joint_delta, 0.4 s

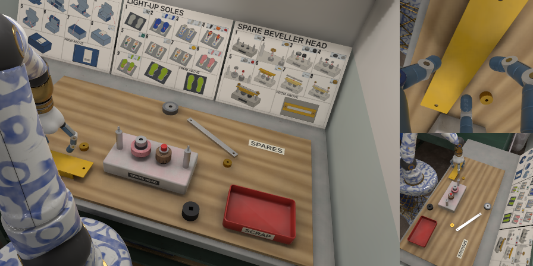R joints -57 13 -21 121 7 46 32, 353 223 59, 0 0 -100, 100 -2 0, 70, tips 0 -45 147, 36 21 147, -36 21 147. Torso joints 487. Base. Camera -146 -237 721, 73 10 -67, 25 -96 13

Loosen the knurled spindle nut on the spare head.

R486432450466466599790473t500516500i489493500m511494500 B500500500
